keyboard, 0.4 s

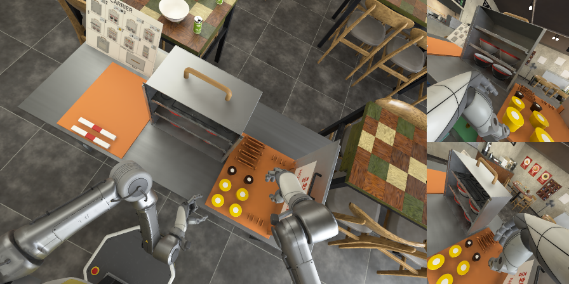R 321 704 99, 0 100 0, 2 0 100, 40, tips 14 23 134, 25 78 135, 6 79 135, -12 79 131. L 123 993 51, 83 45 33, 33 8 -94, 50, tips 11 -6 134, 16 -96 136, 6 -47 80, -11 -43 71. Base. Camera 1077, 16 93 33, 99 -17 0

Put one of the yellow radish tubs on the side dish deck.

R> d6 f3 w1 x1 L> d4 f2 w1 B 27 -37 1.3
